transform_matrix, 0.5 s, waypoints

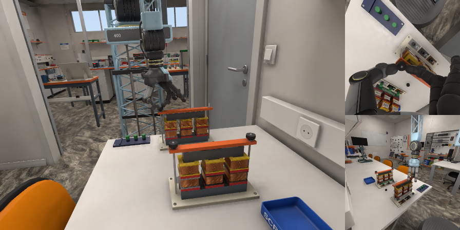R 459 136 191, -1 2 -100, -62 78 3, 17, tips 0 -23 158, 30 121 160, 0 17 160, -30 121 160. Camera 1231 133 430, -94 7 -34, 9 99 -6
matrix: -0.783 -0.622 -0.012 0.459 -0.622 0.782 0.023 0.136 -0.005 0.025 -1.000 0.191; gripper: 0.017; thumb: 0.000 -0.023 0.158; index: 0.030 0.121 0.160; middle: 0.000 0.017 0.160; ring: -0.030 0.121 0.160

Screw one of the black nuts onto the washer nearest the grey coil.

matrix: -0.856 0.517 0.018 0.461 0.518 0.855 0.031 0.136 0.001 0.036 -0.999 0.191; gripper: 0.002; thumb: 0.000 -0.015 0.154; index: 0.030 0.106 0.170; middle: 0.000 0.006 0.155; ring: -0.030 0.106 0.171
